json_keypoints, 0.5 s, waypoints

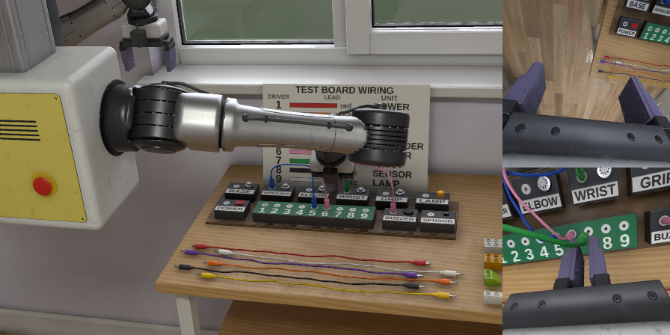R 492 -439 118, 44 0 -90, 1 -100 0, 10. L 506 -7 399, 0 0 -100, 0 -100 0, 94. Base. Camera -1072 -758 974, 85 28 -45, 27 -96 -9
{"right": {"points": [438.7, -439.4, 225.6, 491.5, -423.8, 117.9, 491.8, -454.2, 117.9]}, "left": {"points": [506.0, -7.0, 518.7, 505.9, -64.0, 398.7, 505.8, 50.0, 398.7]}, "base": [0.0, 0.0, 0.000]}

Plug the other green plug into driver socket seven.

{"right": {"points": [437.0, -439.0, 177.7, 489.8, -428.3, 70.0, 490.0, -448.7, 70.0]}, "left": {"points": [506.0, -7.1, 519.1, 506.0, -64.0, 399.0, 505.9, 50.0, 399.1]}, "base": [-0.1, 0.0, 0.000]}
